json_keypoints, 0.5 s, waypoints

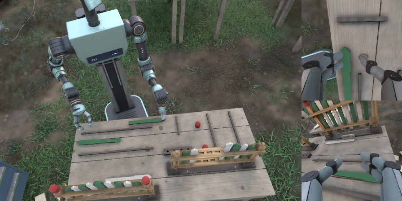R 413 -262 197, 87 8 -48, -5 -97 -25, 38, tips 0 -28 145, 12 27 146, -12 26 146. L 467 249 79, 9 2 -100, 94 -34 8, 37, tips 0 28 145, 12 -27 147, -12 -27 146. Base. Camera 1135 22 1323, -55 13 -82, 33 94 -8
{"right": {"points": [308.7, -272.0, 255.4, 414.6, -234.3, 204.6, 411.9, -290.1, 190.2], "thumb": [0.0, -28.4, 145.1], "index": [11.5, 26.5, 146.3], "middle": [-11.5, 26.4, 146.2]}, "left": {"points": [456.0, 246.3, 198.1, 493.5, 239.1, 80.8, 439.8, 258.7, 76.4], "thumb": [0.0, 27.6, 145.0], "index": [11.5, -27.1, 146.5], "middle": [-11.5, -26.5, 146.4]}, "base": [0.0, 0.0, 0.000]}

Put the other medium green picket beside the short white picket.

{"right": {"points": [308.7, -271.9, 255.3, 414.8, -234.0, 204.7, 412.0, -289.9, 190.2], "thumb": [0.0, -27.8, 145.1], "index": [11.5, 26.3, 146.2], "middle": [-11.5, 26.0, 146.2]}, "left": {"points": [444.7, 238.0, 184.6, 471.9, 232.5, 64.4, 416.5, 247.1, 64.8], "index": [11.5, -26.6, 146.5], "middle": [-11.5, -26.8, 146.4]}, "base": [0.0, -0.1, 0.000]}
